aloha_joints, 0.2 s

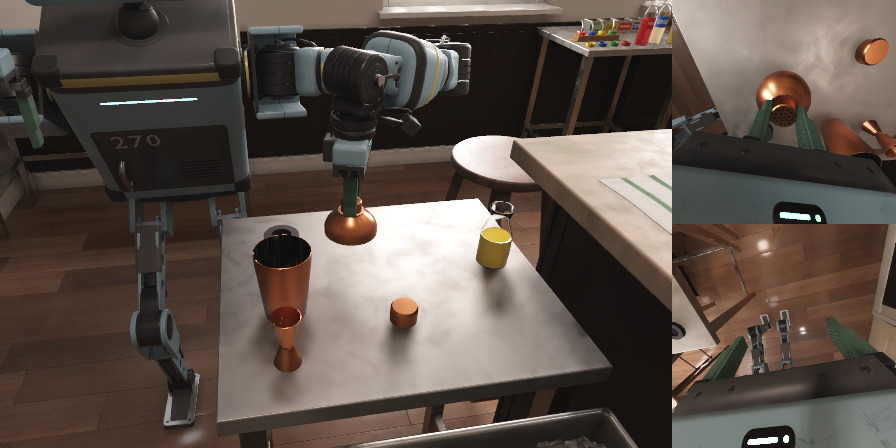R joints 156 45 -89 116 -56 101 -106, 389 -187 236, 0 0 -100, 0 -100 0, 110. L joints 134 66 -87 117 101 -100 122, 442 327 113, 1 0 -100, 94 -34 1, 33. Torso joints 340. Base. Camera 1135 167 535, -82 16 -55, 19 98 1
[2.340, 1.160, -1.514, 2.042, 1.760, -1.753, 2.130, 0.30, 2.730, 0.791, -1.560, 2.026, -0.984, 1.768, -1.843, 1.00, 0.340, 0.000, 0.000, 0.000]

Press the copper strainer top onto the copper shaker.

[2.393, 1.026, -1.496, 1.913, 1.805, -1.806, 2.148, 0.00, 2.724, 0.793, -1.563, 2.032, -0.989, 1.762, -1.843, 1.00, 0.343, 0.000, 0.000, 0.000]
